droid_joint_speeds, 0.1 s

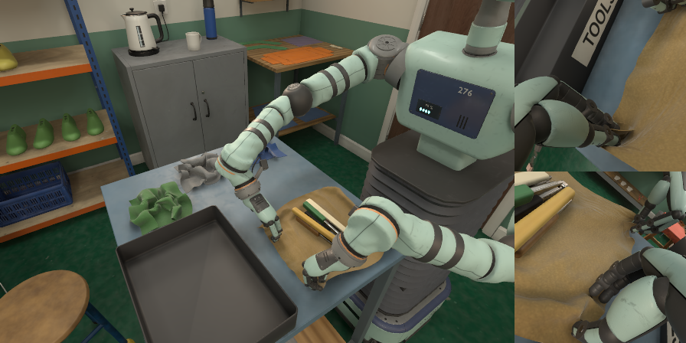R joints 80 27 -64 40 141 -87 -44, 596 -74 13, -17 1 -99, 0 100 1, 30, tips 13 17 105, 18 59 105, 4 60 104. L joints 55 26 -28 84 67 -98 44, 598 111 26, -13 6 -99, -90 42 14, 0, tips 14 -36 106, 20 -43 106, 6 -40 106. Torso joints 202. Base. Camera 881 332 576, -42 -68 -60, -85 53 -1

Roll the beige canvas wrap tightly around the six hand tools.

[0.01, -0.03, 0.00, -0.03, -0.01, 0.00, 0.00, 0.73, 0.001, 0.013, 0.001, 0.000, -0.015, 0.000, 0.000, -0.010, 0.001, 0.00, 0.00, 0.00, -0.01, 0.00, 0.00, 0.00, 1.00, 0.000, 0.000, 0.000, 0.000, 0.000, 0.000, 0.000, 0.000, 0.000, 0.000, 0.000, 0.000, 0.00]
